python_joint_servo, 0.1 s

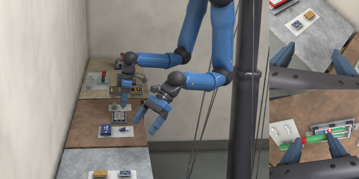R joints -29 12 89 -5 -93 29, 492 -7 72, 16 -1 -99, 1 100 -1, 63. L joints 42 -12 117 10 -62 173, 420 474 136, 60 33 -72, 56 -83 8, 94. Torso joints 802. Base. Camera 510 1962 751, -4 -95 -30, -100 4 -1
right.servo_j([-0.511, 0.211, 1.547, -0.089, -1.621, 0.506])
right.gripper.move(0.063)
left.servo_j([0.731, -0.217, 2.041, 0.176, -1.081, 3.011])
left.gripper.move(0.094)
torso.move(0.802)
base.move(0.000, 0.000, 0.000)

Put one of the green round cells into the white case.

right.servo_j([-0.559, 0.342, 1.366, -0.044, -1.652, 0.559])
right.gripper.move(0.054)
left.servo_j([0.732, -0.218, 2.041, 0.176, -1.081, 3.010])
